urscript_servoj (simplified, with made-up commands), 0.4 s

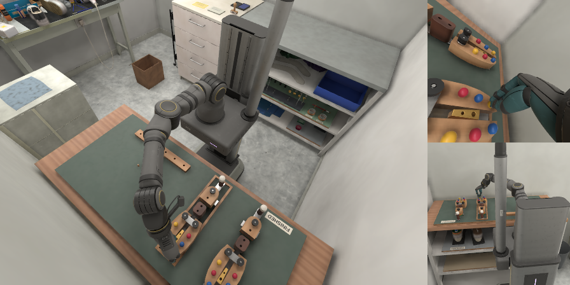R joints 8 80 86 51 -67 58 -21, 612 279 72, 0 1 -100, 50 87 1, 0, tips 12 35 104, 19 41 105, 4 38 103. Torso joints 523. Base. Camera 630 386 773, -49 -30 -82, -59 80 7
servoj([0.1479, 1.4014, 1.4987, 0.8895, -1.1727, 1.0053, -0.3689])
rq_move(255)
set_thumb([0.012, 0.035, 0.104])
set_index([0.019, 0.041, 0.105])
set_middle([0.004, 0.038, 0.103])
set_torso([0.523])
set_base([0.000, 0.000, 0.0000])

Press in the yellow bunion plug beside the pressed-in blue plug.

servoj([0.1397, 1.3753, 1.5026, 0.8698, -1.1538, 1.0382, -0.3732])
rq_move(254)
set_thumb([0.013, 0.041, 0.102])
set_index([0.017, 0.035, 0.103])
set_middle([0.004, 0.037, 0.104])
set_base([0.000, 0.000, 0.0004])
